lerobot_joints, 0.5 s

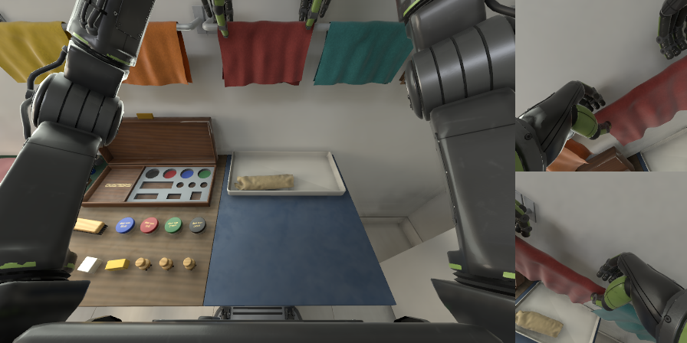R joints 111 8 -45 36 53 -93 22, 653 -118 1334, 5 16 -99, 100 6 6, 34, tips 15 22 124, 21 71 125, 4 71 125, -13 72 122, -28 74 110. L joints 100 13 -45 69 42 -90 36, 644 76 1326, 34 -11 -94, -94 5 -34, 34, tips 15 -22 124, 21 -71 125, 4 -72 125, -13 -72 121, -28 -74 110. Torso joints 438. Base. Head 0 49. Camera 103 0 1404, 66 0 -75, 0 -100 0
{"right_j1.pos": 111.0, "right_j2.pos": 7.5, "right_j3.pos": -45.0, "right_j4.pos": 36.2, "right_j5.pos": 53.3, "right_j6.pos": -92.9, "right_j7.pos": 21.5, "right_grip.pos": 35, "right_thumb_x.pos": 15.1, "right_thumb_y.pos": 22.4, "right_thumb_z.pos": 124.4, "right_index_x.pos": 21.0, "right_index_y.pos": 70.9, "right_index_z.pos": 125.1, "right_middle_x.pos": 4.1, "right_middle_y.pos": 71.4, "right_middle_z.pos": 125.1, "right_ring_x.pos": -12.5, "right_ring_y.pos": 72.2, "right_ring_z.pos": 121.8, "right_little_x.pos": -28.0, "right_little_y.pos": 73.6, "right_little_z.pos": 109.5, "left_j1.pos": 99.6, "left_j2.pos": 12.7, "left_j3.pos": -45.4, "left_j4.pos": 68.6, "left_j5.pos": 42.3, "left_j6.pos": -90.1, "left_j7.pos": 36.3, "left_grip.pos": 35, "left_thumb_x.pos": 14.8, "left_thumb_y.pos": -22.3, "left_thumb_z.pos": 124.1, "left_index_x.pos": 20.9, "left_index_y.pos": -70.8, "left_index_z.pos": 125.2, "left_middle_x.pos": 4.0, "left_middle_y.pos": -71.9, "left_middle_z.pos": 125.2, "left_ring_x.pos": -12.7, "left_ring_y.pos": -72.1, "left_ring_z.pos": 121.5, "left_little_x.pos": -27.7, "left_little_y.pos": -73.8, "left_little_z.pos": 109.5, "t1.pos": 438.0, "forward.pos": 0.0, "left.pos": 0.0, "turn_left.pos": 0.0, "pan.pos": 0.1, "tilt.pos": 48.7}

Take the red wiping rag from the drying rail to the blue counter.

{"right_j1.pos": 109.3, "right_j2.pos": 8.8, "right_j3.pos": -44.8, "right_j4.pos": 40.3, "right_j5.pos": 53.3, "right_j6.pos": -94.0, "right_j7.pos": 23.3, "right_grip.pos": 29, "right_thumb_x.pos": 15.1, "right_thumb_y.pos": 26.4, "right_thumb_z.pos": 123.9, "right_index_x.pos": 21.0, "right_index_y.pos": 69.0, "right_index_z.pos": 125.1, "right_middle_x.pos": 4.1, "right_middle_y.pos": 69.4, "right_middle_z.pos": 125.1, "right_ring_x.pos": -12.5, "right_ring_y.pos": 68.0, "right_ring_z.pos": 121.8, "right_little_x.pos": -27.8, "right_little_y.pos": 70.4, "right_little_z.pos": 109.5, "left_j1.pos": 99.6, "left_j2.pos": 12.7, "left_j3.pos": -45.4, "left_j4.pos": 68.6, "left_j5.pos": 42.3, "left_j6.pos": -90.1, "left_j7.pos": 36.3, "left_grip.pos": 30, "left_thumb_x.pos": 15.3, "left_thumb_y.pos": -25.8, "left_thumb_z.pos": 124.1, "left_index_x.pos": 20.9, "left_index_y.pos": -68.3, "left_index_z.pos": 125.2, "left_middle_x.pos": 4.0, "left_middle_y.pos": -69.9, "left_middle_z.pos": 125.2, "left_ring_x.pos": -12.6, "left_ring_y.pos": -68.6, "left_ring_z.pos": 121.4, "left_little_x.pos": -27.7, "left_little_y.pos": -70.6, "left_little_z.pos": 109.5, "t1.pos": 438.0, "forward.pos": 0.1, "left.pos": 0.0, "turn_left.pos": 0.0, "pan.pos": 0.1, "tilt.pos": 48.7}
